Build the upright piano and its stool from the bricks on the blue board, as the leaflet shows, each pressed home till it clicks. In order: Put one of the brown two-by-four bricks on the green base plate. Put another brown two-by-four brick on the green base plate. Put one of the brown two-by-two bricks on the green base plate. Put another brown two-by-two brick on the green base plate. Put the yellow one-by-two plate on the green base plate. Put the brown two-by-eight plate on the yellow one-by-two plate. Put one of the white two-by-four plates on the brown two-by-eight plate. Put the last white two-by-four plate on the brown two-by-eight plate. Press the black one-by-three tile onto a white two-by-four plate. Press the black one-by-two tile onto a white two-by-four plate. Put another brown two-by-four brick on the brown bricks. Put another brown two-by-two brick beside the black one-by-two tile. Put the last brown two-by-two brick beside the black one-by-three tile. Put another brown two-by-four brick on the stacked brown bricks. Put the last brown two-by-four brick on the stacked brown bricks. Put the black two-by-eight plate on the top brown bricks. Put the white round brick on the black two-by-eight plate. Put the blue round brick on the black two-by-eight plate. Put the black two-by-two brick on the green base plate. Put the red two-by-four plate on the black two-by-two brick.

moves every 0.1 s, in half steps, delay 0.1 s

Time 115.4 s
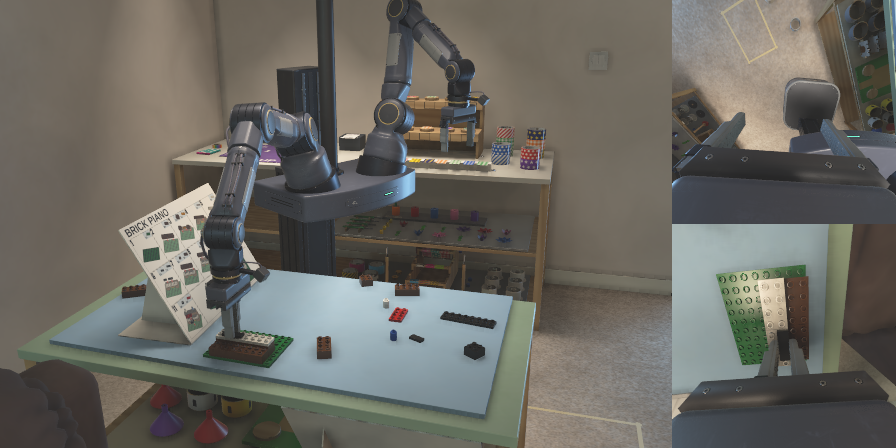C518 R441670570500600500464500407015e452564632 L595607745500600500423500436110e559505800

hold
R500516502
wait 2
R500506502500500502510
R501498502500500502507
hold
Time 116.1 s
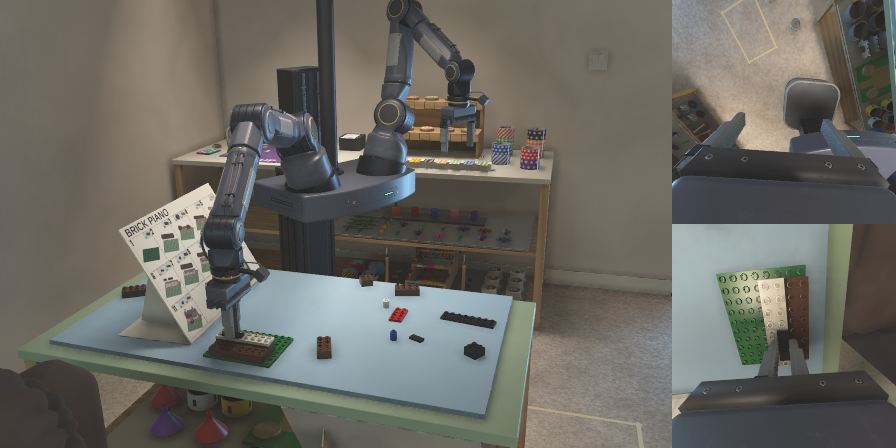C518 R441670570500600500464500407015e452565632 L595607746500600500423500436110e559505800

hold
hold
hold
hold
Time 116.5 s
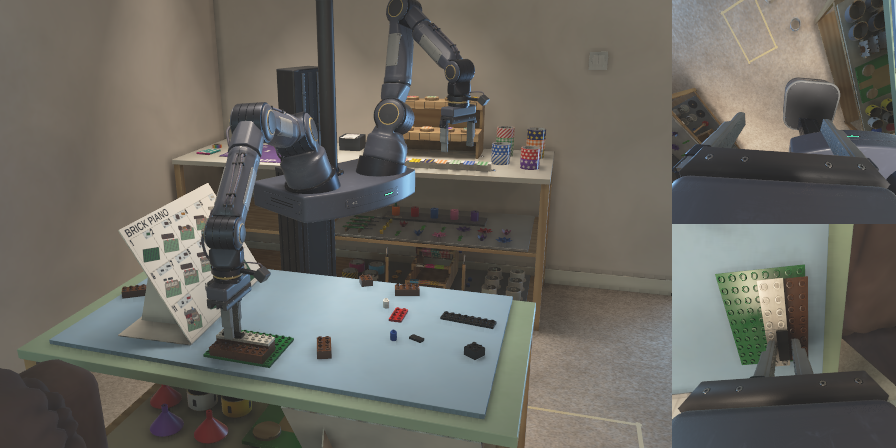C518 R441669570500600500464500407022e452564632 L595607745500600500423500436110e559505800

R500488502
R500482502
R500484502500500500478
hold
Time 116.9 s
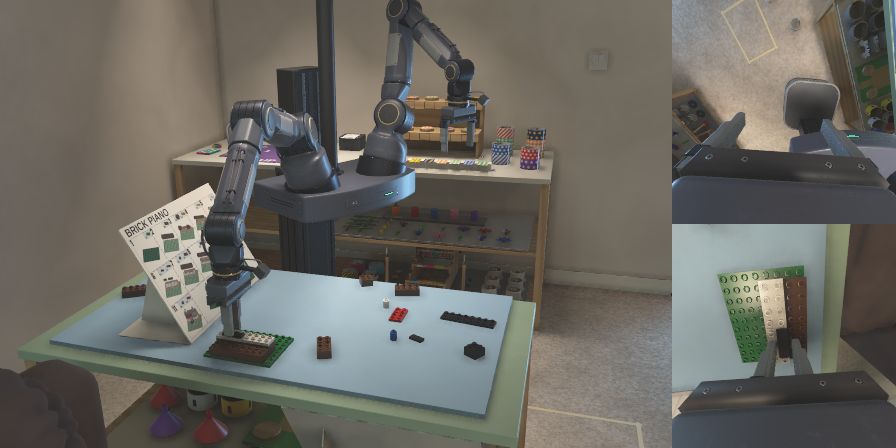C518 R441667570499600500464500407022e452563633 L595607745500600500423500436110e559505800

hold
hold
hold
hold
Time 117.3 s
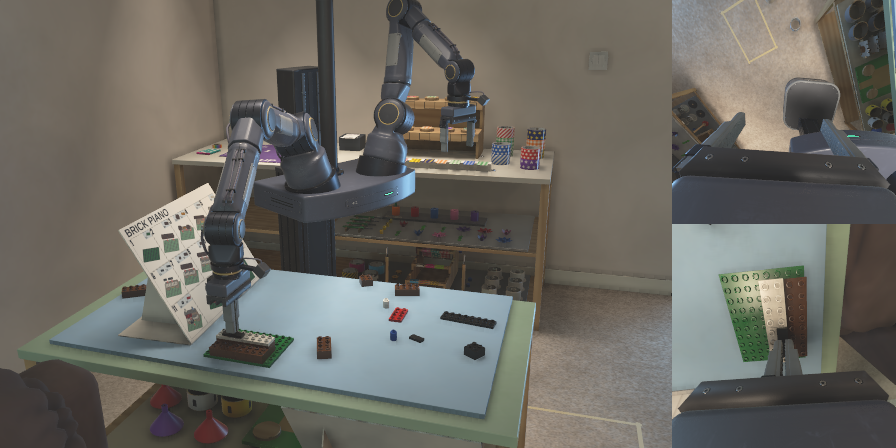C518 R441667570500600500464500407000e452562633 L595607745500600500423500436110e559505800

hold
hold
R500508502
R500516502
R500514502
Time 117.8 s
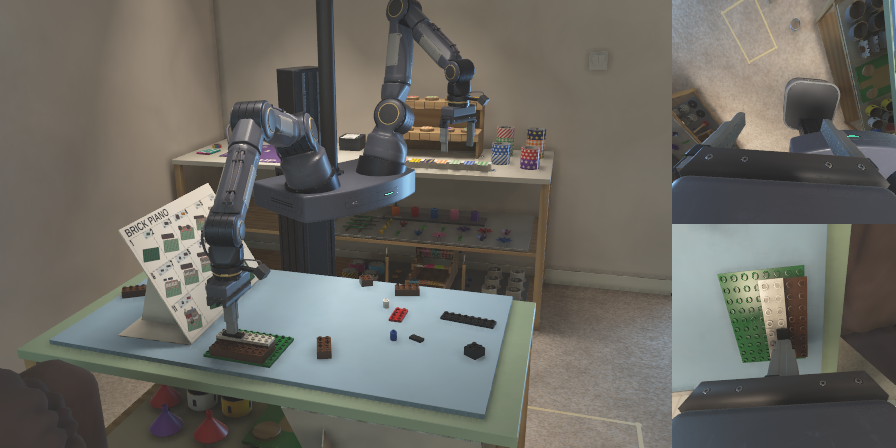C518 R441669570500600500464500407000e452563632 L595607745500600500423500436110e559505800

R500512502
hold
hold
hold
R503488503
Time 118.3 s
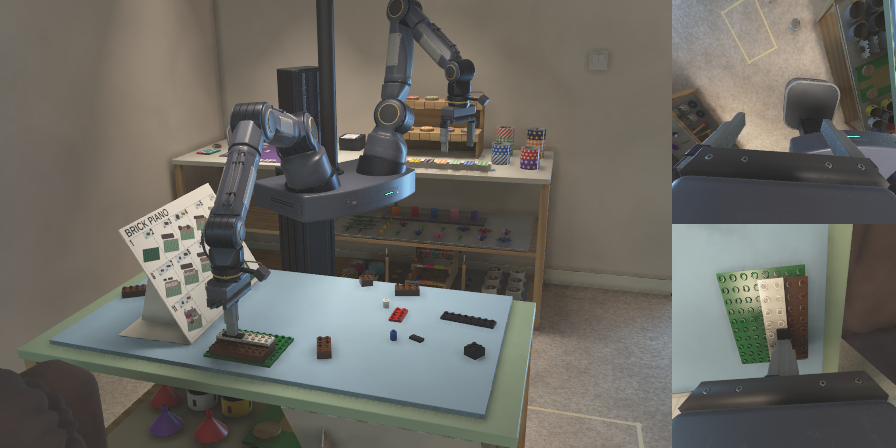C518 R441669570500600500464500407000e452564632 L595607746500600500423500436110e559505800

R514464503500502500500
R547446503498506500500
R582448508498510500529
R611466511500514500500
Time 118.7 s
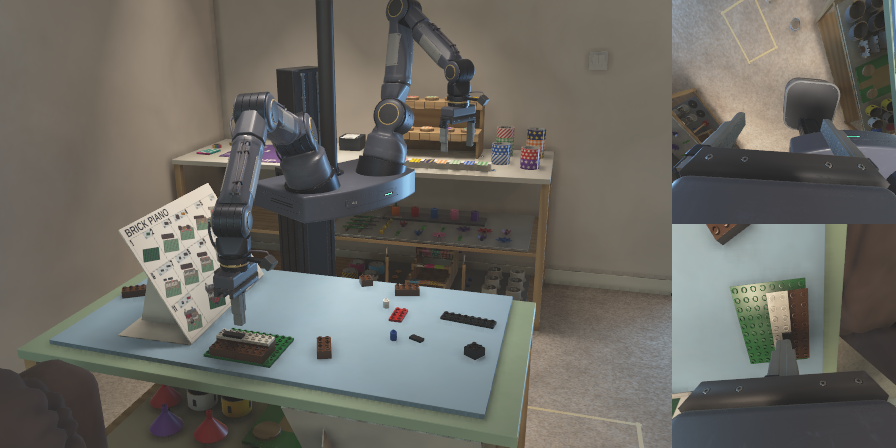C518 R448662571500600500461500408000e454558633 L595607745500600500423500436110e559505800

R621488511500514500500
R628500509500514500500
R625506510500514500500
R629508511500514500500
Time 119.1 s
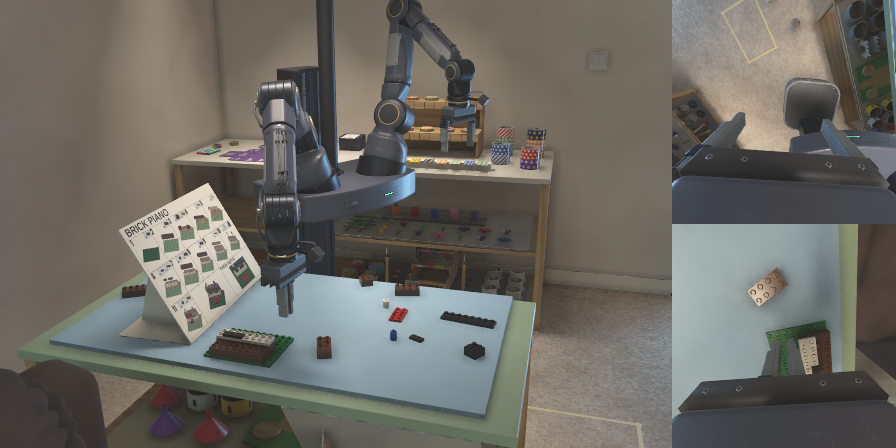C518 R474660572500600500452499413016e468552634 L595607745500600500423500436110e559505800

R625508512500514500500
R629508511500514500500
R625510510500514500500
R628510509500514498500
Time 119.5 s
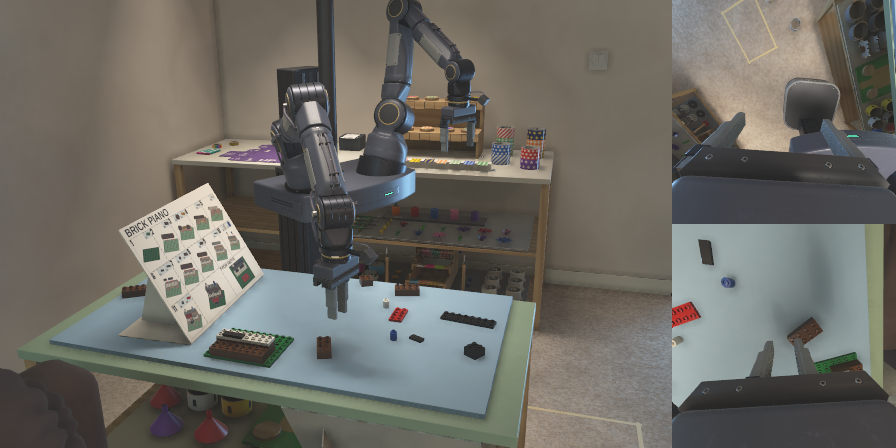C518 R502662575499600500443499418029e484554634 L595607745500600500423500436110e559505800

R623512510500514498500
R625518510500514500500
R617524510500514500500
R598534510498512500500
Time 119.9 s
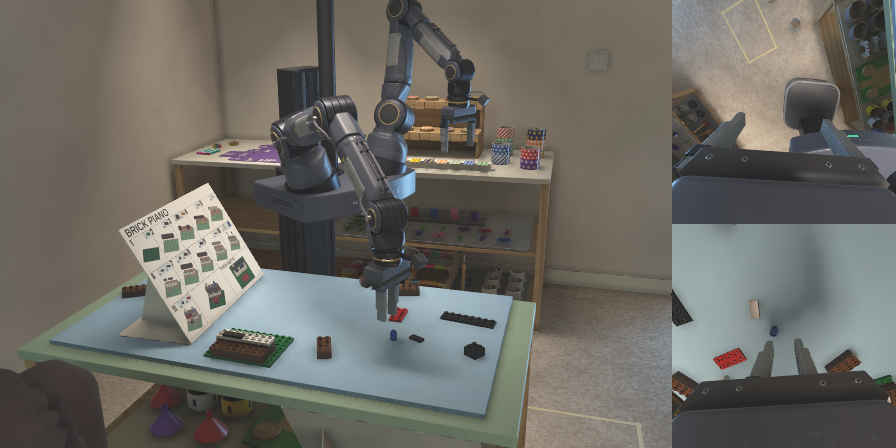C518 R529666576499600500434500425029e500562636 L595607745500600500423500436110e559505800

R570542507498508500500
R540544504
R516536502500502498500
R502520500
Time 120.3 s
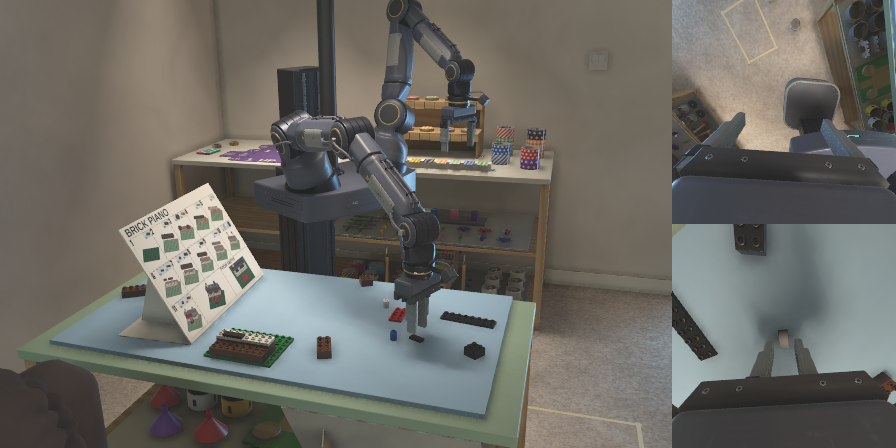C518 R542673577499600500430499428029e510575637 L595607745500600500423500436110e559505800

hold
hold
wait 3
R498498500
hold
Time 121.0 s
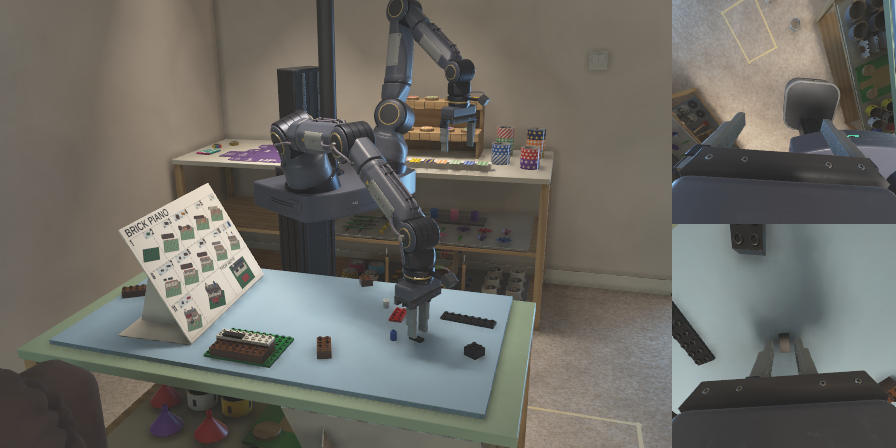C518 R543676577500600500430500429029e510578637 L595607745500600500423500436110e559505800

R498500501
hold
hold
hold
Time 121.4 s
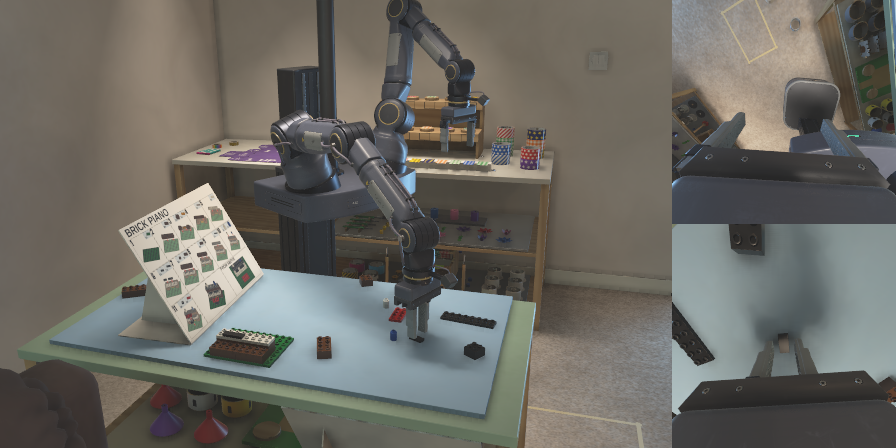C518 R543676577500600500430500429029e510578637 L595607745500600500423500436110e559505800

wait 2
R497504503
R497510505500498500500
R497512503
R498510501
R500508502
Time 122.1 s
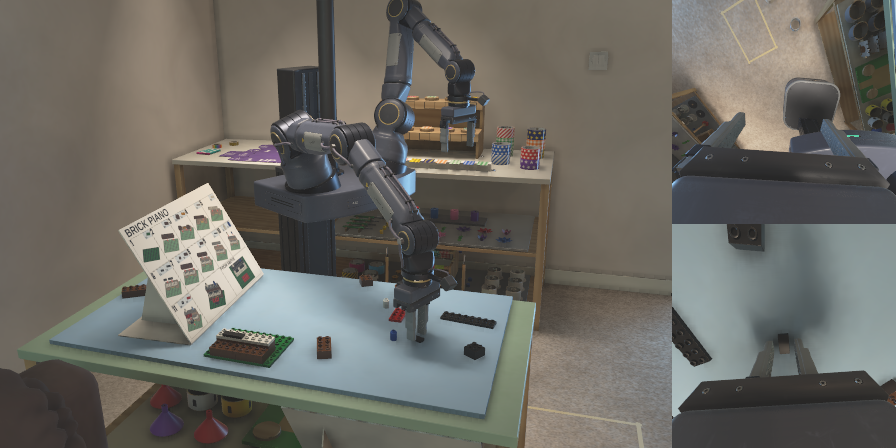C518 R542678578500600500431500428029e510579637 L595607745500600500423500436110e559505800

R500504502
hold
hold
R500498502498500500478
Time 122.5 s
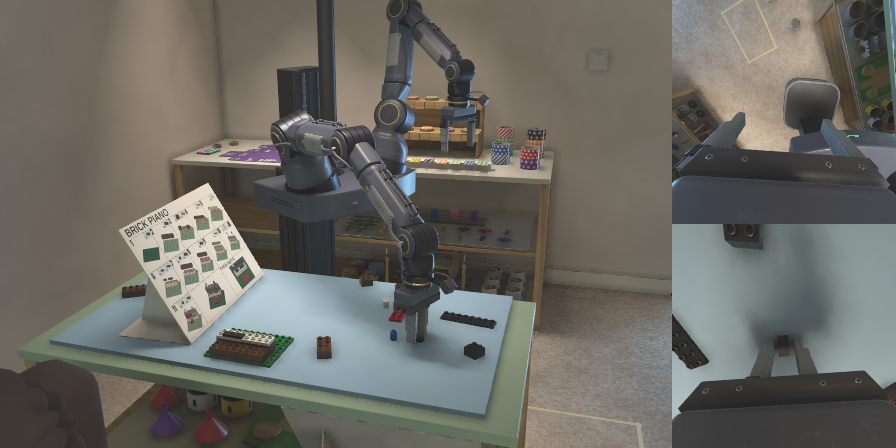C518 R542680578500600500431500428029e510581637 L595607745500600500423500436110e559505800

hold
hold
hold
hold
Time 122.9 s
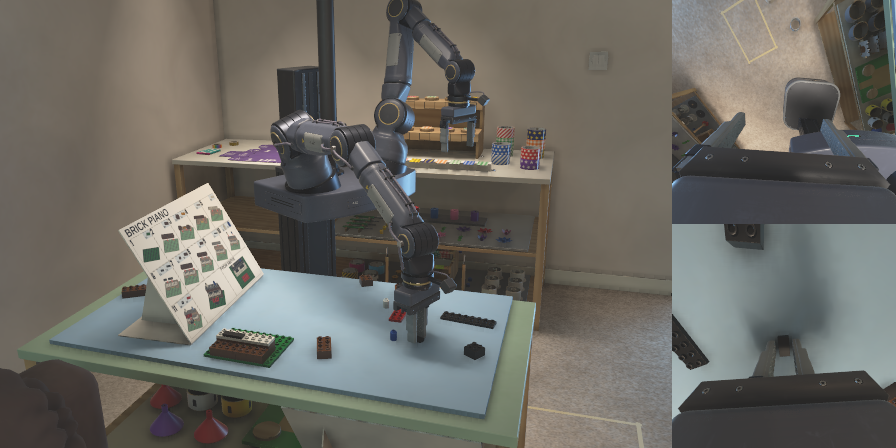C518 R542680578500600500431500428017e510580637 L595607745500600500423500436110e559505800

hold
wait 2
R492474500500498500500
R478450499500496500500
R446440495500490500500e476434498
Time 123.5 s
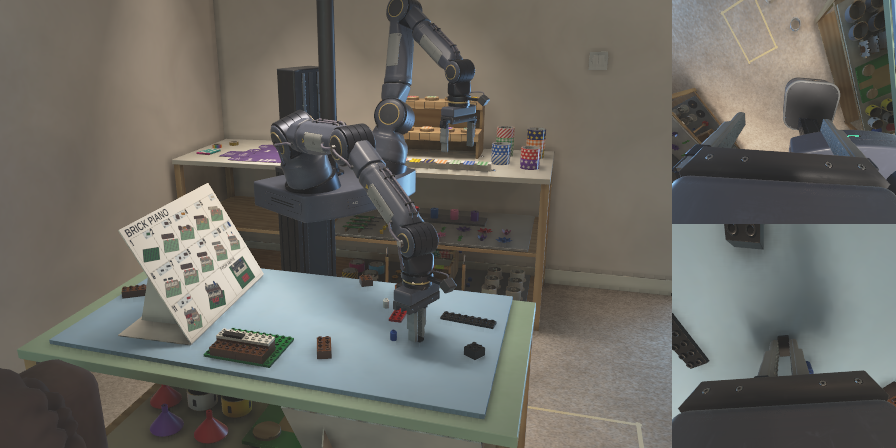C518 R542678577500600500431500428015e510578637 L595607745500600500423500436110e559505800

R412444491500486500500
R386452486500486500500
R376466484502486500500
R376478484502484500500
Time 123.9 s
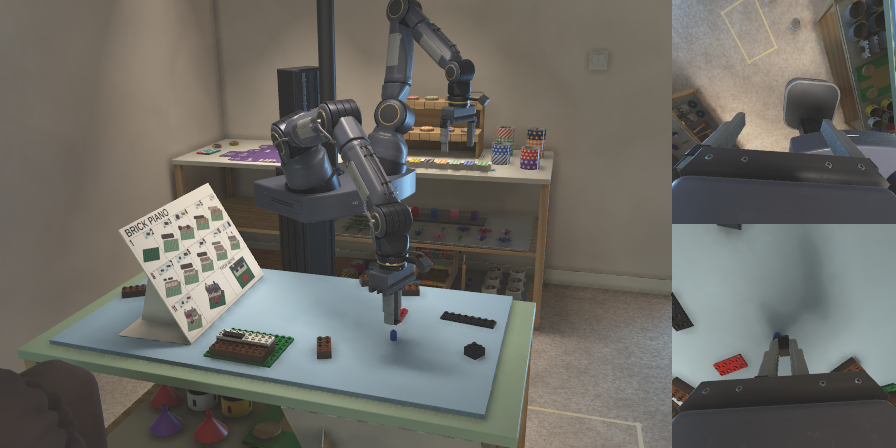C518 R528667576500600499437499423015e500563636 L595607745500600500423500436110e559505800

R374482483500484500500
R378482486500484500500
R376482486500484502500
R374484485500486502500
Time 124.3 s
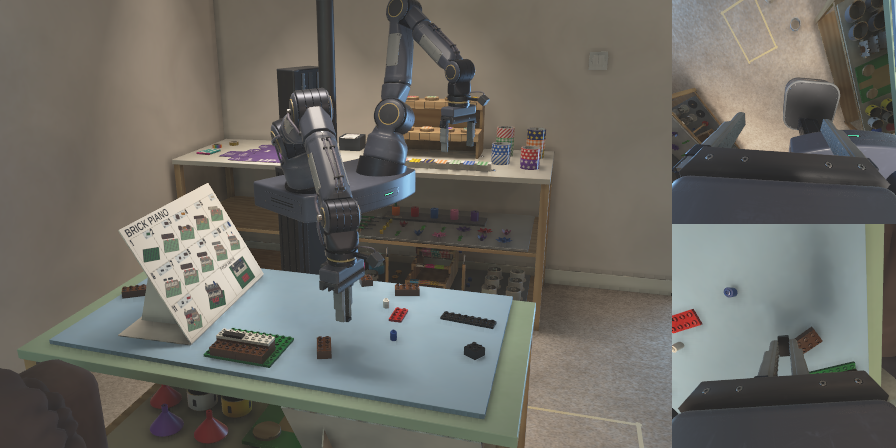C518 R498662571500600500447500415015e484557633 L595607745500600500423500436110e559505800

R378486484500486500500
R378490484500484500500
R382498485498486500500
R398514487498488500500
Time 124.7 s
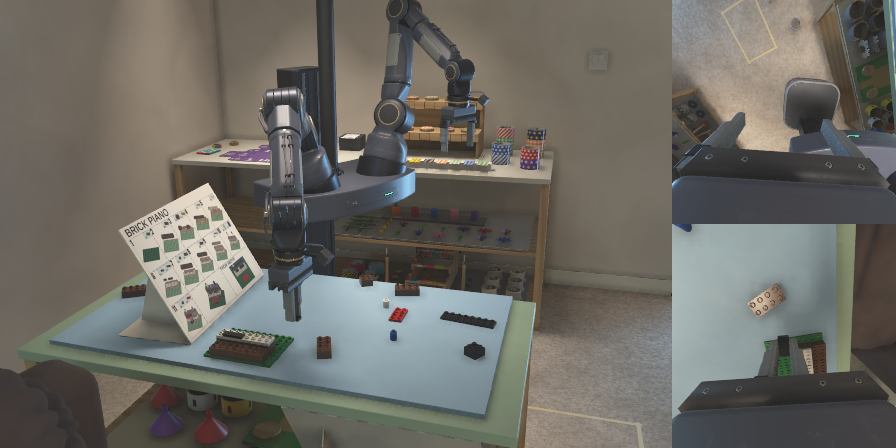C518 R471660568500600500458500409015e469556632 L595607745500600500423500436110e559505800

R420528491500490500500
R458534496500494500500
R482532500
R498518501
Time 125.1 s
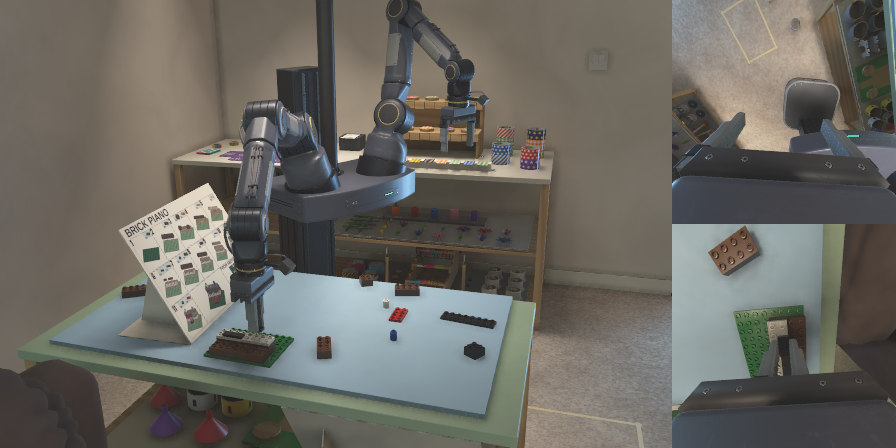C518 R454665565501600500464500407015e459563631 L595607745500600500423500436110e559505800

hold
R501498502
hold
hold
hold
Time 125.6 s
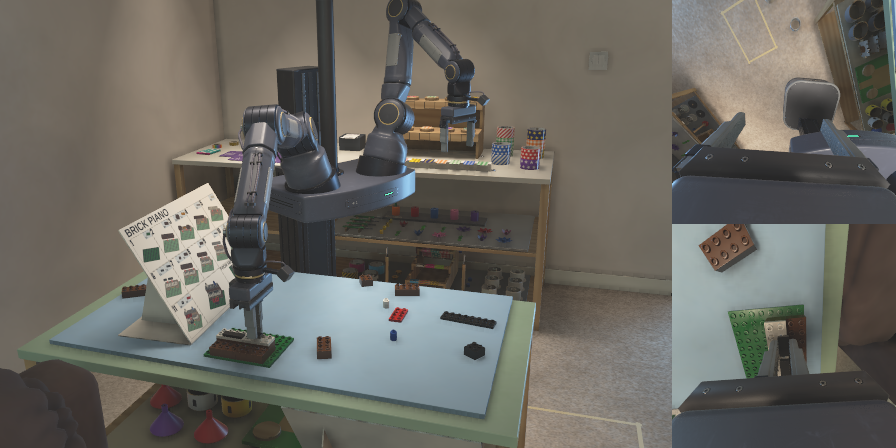C518 R454668565500600499464500407015e459565630 L595607745500600500423500436110e559505800

hold
hold
R501498504
hold
R501496502
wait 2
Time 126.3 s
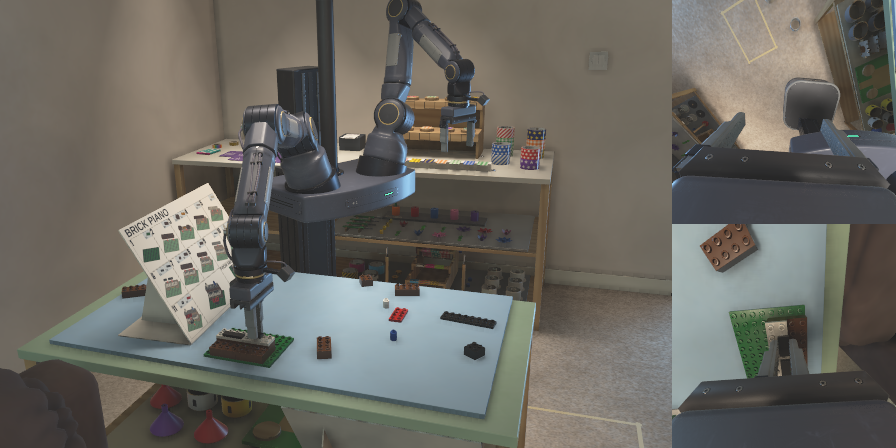C518 R454668565500600500464500407015e459565630 L595607745500600500423500436110e559505800

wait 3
R501504502
R501508504
R501508504
R501504502
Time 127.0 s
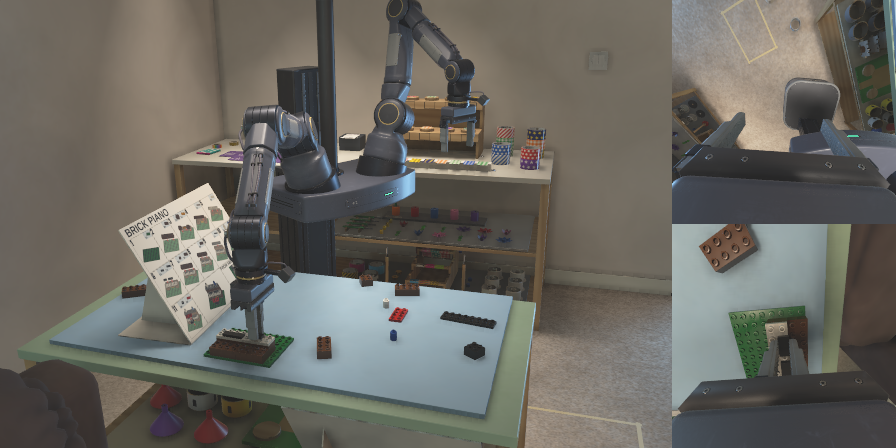C518 R454669565500600499464500407015e459566630 L595607745500600500423500436110e559505800

R500502502
R500500502
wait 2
R500504502
R500508502
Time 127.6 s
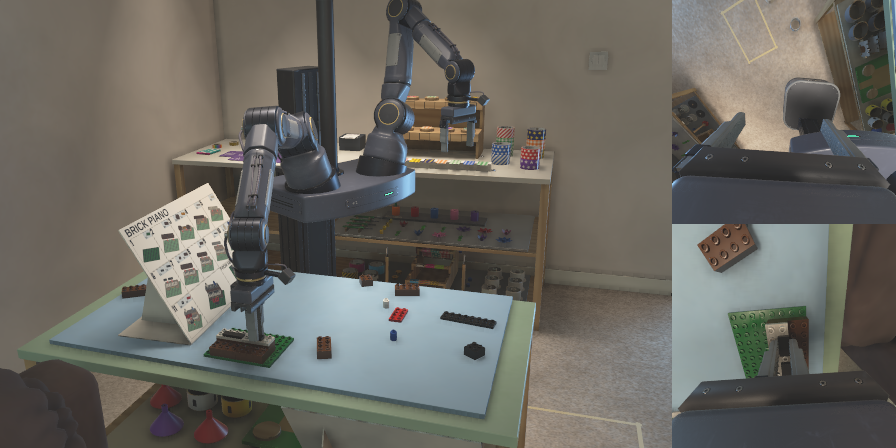C518 R454669565500600499464500407015e459566630 L595607745500600500423500436110e559505800

R500510502
R500512502
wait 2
R500506502500498500510
R500498502500498500507
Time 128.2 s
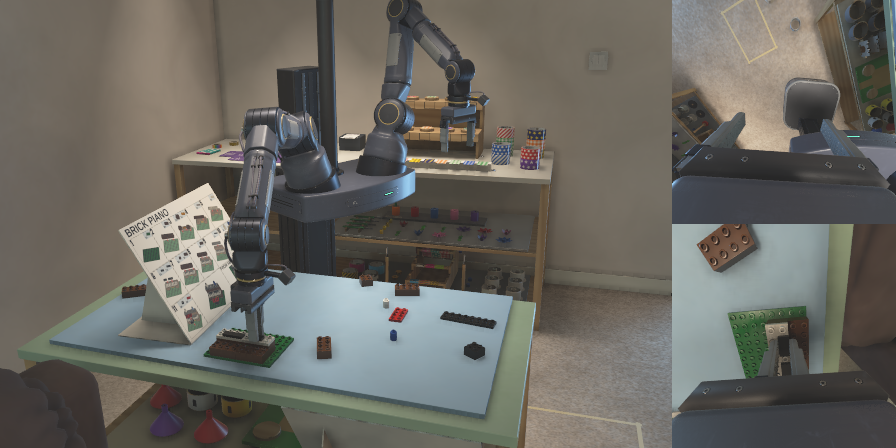C518 R454669565500600500464500407015e459567630 L595607746500600500423500436110e559505800

hold
hold
hold
hold
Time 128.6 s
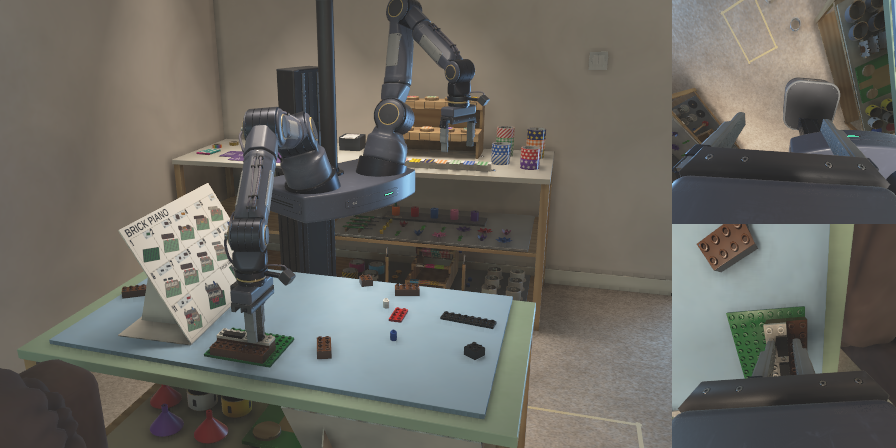C518 R454669565500600500465500406025e459567630 L595607745500600500423500436110e559505800

hold
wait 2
R501488502
R500482502500500502478
R500484502
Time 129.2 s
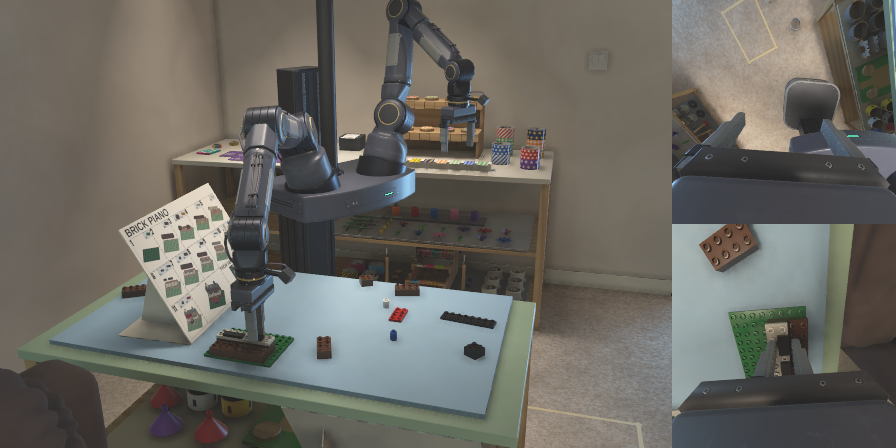C518 R454668565500600500465500406022e459566630 L595607745500600500423500436110e559505800

hold
hold
hold
hold
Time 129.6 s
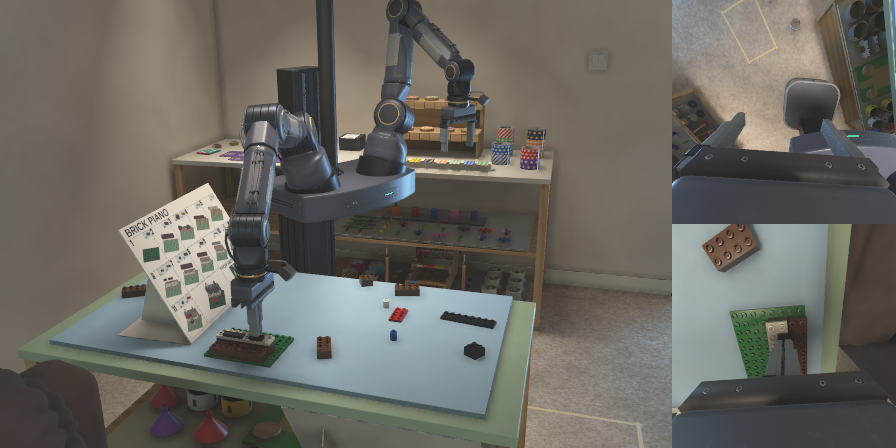C518 R454667565500600500465500406000e460565631 L595607745500600500423500436110e559505800

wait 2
R500506502
R500514502
R501514502
R501510502
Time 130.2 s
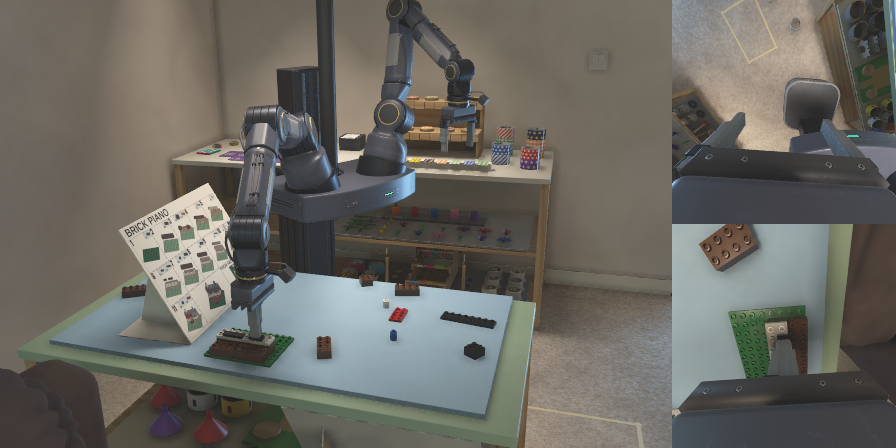C518 R454669565500600500465500406000e460566630 L595607745500600500423500436110e559505800

R501510502
hold
hold
R499484506
